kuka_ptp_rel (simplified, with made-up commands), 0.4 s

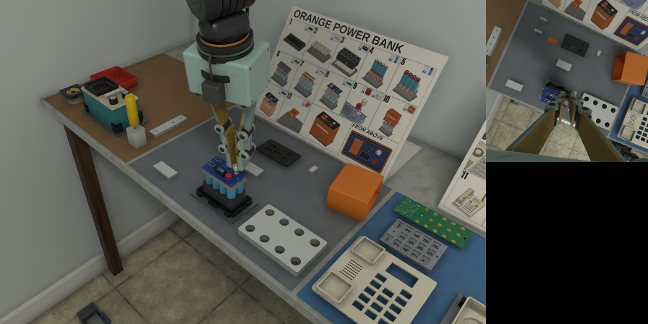R joints 25 38 106 -11 34 59, 706 -353 124, 0 -12 -99, -96 -26 3, 11. Torso joints 150. Camera 261 115 643, 52 -57 -64, -73 -69 1

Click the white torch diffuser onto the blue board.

PTP_REL {A1 0.14, A2 0.43, A3 0.25, A4 0.20, A5 -0.79, A6 -0.20}
GRIP(0.0)
